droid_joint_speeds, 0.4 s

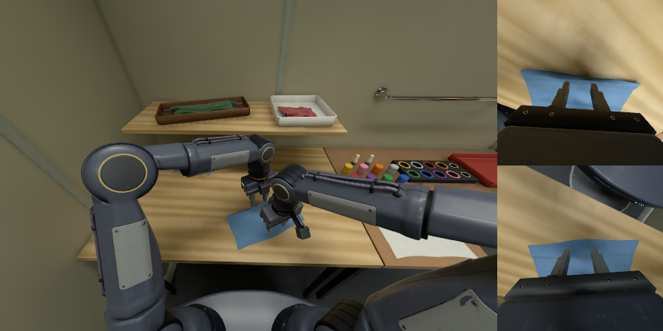R joints -26 9 9 120 -21 61 20, 321 -90 47, 6 2 -100, -43 90 -1, 40. L joints -23 39 22 85 -25 75 -102, 420 -39 47, -8 -4 -100, 43 -90 0, 40. Torso joints 309. Base. Head 0 42. Camera 56 -1 550, 74 0 -67, 0 -100 0

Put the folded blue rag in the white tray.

[-0.01, 0.01, 0.00, 0.01, 0.01, -0.02, 0.08, 0.63, 0.00, 0.04, 0.01, -0.04, -0.01, 0.02, -0.06, 0.63, 0.000, 0.000, 0.000, 0.000, 0.00, 0.00]
